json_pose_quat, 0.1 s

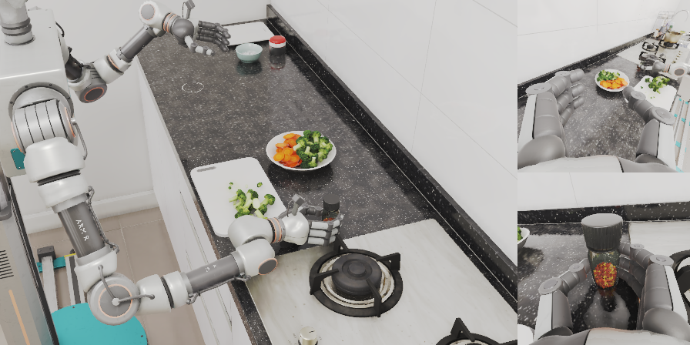R 684 -351 907, 97 16 -18, 16 -99 0, 36, tips 0 -26 144, 23 26 146, 0 28 146, -23 28 146. L 568 225 1135, 64 -73 -23, -76 -66 -1, 58, tips 0 39 145, 23 -37 146, 0 -37 146, -23 -37 146. Base. Camera 137 -1445 1934, 25 77 -59, 95 -32 -1
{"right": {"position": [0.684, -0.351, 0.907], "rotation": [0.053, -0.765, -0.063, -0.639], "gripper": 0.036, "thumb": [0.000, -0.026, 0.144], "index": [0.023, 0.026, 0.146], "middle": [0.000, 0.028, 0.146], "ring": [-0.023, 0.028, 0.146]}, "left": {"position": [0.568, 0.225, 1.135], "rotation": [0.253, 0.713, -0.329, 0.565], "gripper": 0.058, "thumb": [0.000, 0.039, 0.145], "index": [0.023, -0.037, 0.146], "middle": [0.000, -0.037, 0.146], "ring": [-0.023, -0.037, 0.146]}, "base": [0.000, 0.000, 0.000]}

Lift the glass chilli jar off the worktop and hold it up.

{"right": {"gripper": 0.020, "thumb": [0.000, -0.003, 0.136], "index": [0.023, 0.014, 0.144], "middle": [0.000, 0.015, 0.143], "ring": [-0.023, 0.015, 0.143]}, "left": {"gripper": 0.059, "thumb": [0.000, 0.040, 0.145]}}
